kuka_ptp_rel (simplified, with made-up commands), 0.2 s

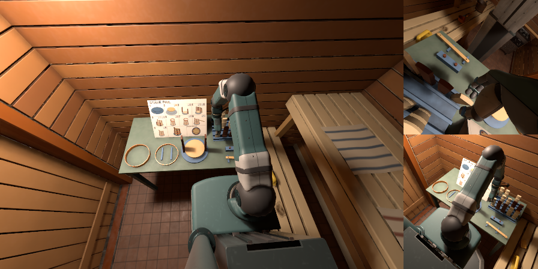R joints -4 56 90 49 -170, 557 15 939, 36 -8 -93, -93 7 -37, 29, tips 15 24 125, 24 69 125, 6 69 126. Torso joints 807. Base. Head -4 58. Camera 9 168 1744, 53 -4 -85, -7 -100 0

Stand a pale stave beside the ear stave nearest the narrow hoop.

PTP_REL {A1 -0.01, A2 0.15, A3 -0.14, A4 0.01, A5 0.01}
GRIP(28.0)
SET_thumb({thumb_x -0.2, thumb_y 2.5, thumb_z -0.3})
SET_index({index_x 0.0, index_y -2.5, index_z 0.0})
SET_middle({middle_x 0.0, middle_y -3.0, middle_z 0.0})
